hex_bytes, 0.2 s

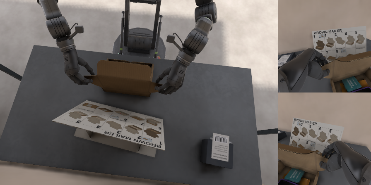R -203 670 281, 52 83 -19, -19 -11 -98, 20, tips 15 30 125, 21 64 125, 4 65 125, -13 64 122, -27 67 109. L 90 669 247, -55 83 -7, 4 11 99, 19, tips 15 -30 124, 21 -63 126, 4 -64 125, -12 -65 122, -27 -67 109. Base. Camera 1655, 1 95 30, 100 -1 0

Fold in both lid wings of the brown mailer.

8017F6855800800800E3680182C8008007CF8008007CF8008007C48007FF7CF800801809860800800800E478017D980180083B80080083180080082F8007FF831800800800800
